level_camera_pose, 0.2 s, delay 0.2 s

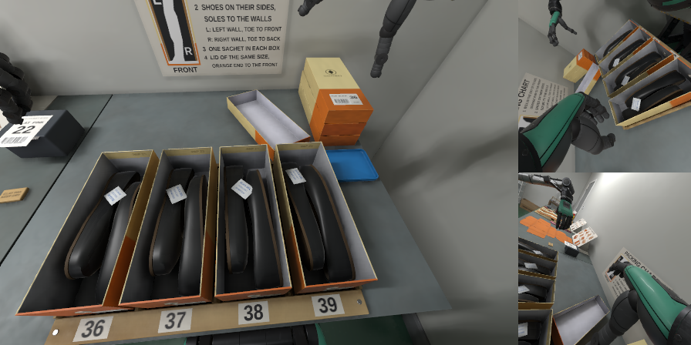R 131 126 355, -42 90 12, -82 -44 37, 96, tips 15 -29 113, 21 123 113, 4 123 115, -12 124 111, -29 119 90. L -356 166 218, -14 98 12, -96 -10 -27, 29, tips 15 -24 124, 21 -69 126, 4 -69 125, -13 -69 122, -27 -72 109. Base. Head -5 41. Camera 407, 1 80 60, 100 -2 0
R533532339458590512418456537096t500500500i500500500m500500500r500500500l500500500 L411541304486598512404490473029t500500500i500500500m500500500r500500500l500500500 B500500500 E500500

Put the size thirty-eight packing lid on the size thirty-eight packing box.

R529514326433573514450442564096i500501500m500499501 L439546318499599516407505464026t500499500i500502500m500501500r500501500l500501500
